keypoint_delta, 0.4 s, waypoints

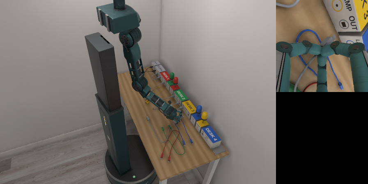R 271 1249 1077, 65 73 21, 64 -37 -68, 0, tips 0 -10 137, 5 3 135, -9 5 137. Base. Camera 1287, -3 67 74, 100 4 0

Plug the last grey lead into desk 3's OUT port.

R522500510496502504505495495t500517486i482490483m521488479 B500500500
